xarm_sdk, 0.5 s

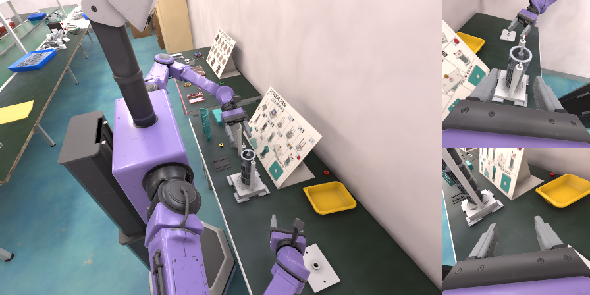R 390 -255 111, 47 75 -46, 85 -53 0, 68. L 373 93 219, 0 -88 -48, -100 -1 1, 68. Base. Camera 113 -530 812, 19 70 -69, 94 -33 -7
right.set_servo_cartesian([390.5, -255.3, 111.0, -180.0, -62.3, 58.3])
right.set_gripper_position(612)
left.set_servo_cartesian([372.9, 93.4, 218.6, 178.8, -61.1, -88.4])
left.set_gripper_position(613)
base.move(0.0, 0.0, 0.0)

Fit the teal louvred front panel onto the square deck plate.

right.set_servo_cartesian([390.3, -255.3, 111.3, -180.0, -62.3, 58.3])
left.set_servo_cartesian([398.1, 174.6, 255.5, 175.1, -48.1, -67.4])
